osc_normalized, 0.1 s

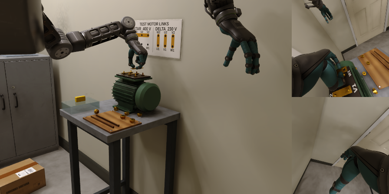R 629 -67 277, 4 3 -100, -7 -100 -3, 96, tips 15 -12 123, 21 106 124, 4 106 125, -13 107 122. L 527 449 199, -9 2 -100, -34 94 5, 5, tips 18 -32 106, 20 -59 109, 7 -45 63, -10 -43 55. Base. Camera 31 -580 370, 46 85 -26, 88 -47 2

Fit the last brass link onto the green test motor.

[0.000, 0.000, 0.000, 0.000, 0.000, 0.000, -1.00, 0.000, 0.000, 0.000, 0.000, 0.000, 0.000, 0.000, 0.000, 0.000, 0.000, 0.000, 0.000, 0.016, 0.000, -0.035, -0.003, -0.001, -0.004, 1.00, 0.000, 0.000, 0.000, 0.000, 0.000, 0.000, 0.000, 0.000, 0.000, 0.000, 0.000, 0.000, 0.000, 0.000, 0.000]
